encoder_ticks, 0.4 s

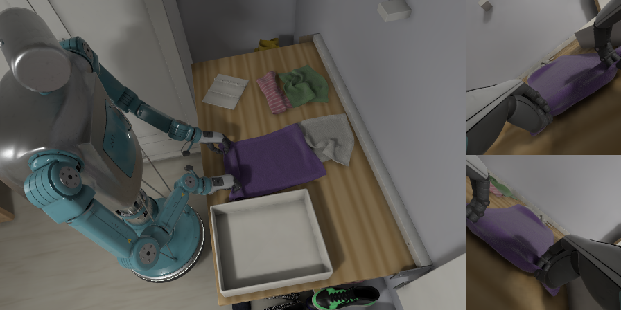R joints 24 27 -67 96 -22 -56 84, 449 -93 803, 26 12 -96, 97 -3 26, 3, tips 16 40 123, 21 57 124, 4 58 124. L joints 9 16 -45 96 -26 -50 64, 444 83 804, 26 -12 -96, -97 -3 -26, 2, tips 17 -40 123, 22 -57 124, 4 -58 124. Torso joints 393. Base. Camera 465 -670 1915, 1 55 -84, 98 -18 -11
2323,2359,1290,3136,1803,1407,3008,3,16,40,123,21,57,124,4,58,124,2148,2235,1538,3138,1758,1476,2778,2,17,-40,123,22,-57,124,4,-58,124,393,0,0,2048

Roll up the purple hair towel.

2298,2393,1262,3205,1794,1376,3020,0,17,50,119,20,49,122,4,54,123,2100,2259,1528,3203,1744,1454,2773,0,16,-50,119,21,-49,121,4,-55,123,393,0,0,2048
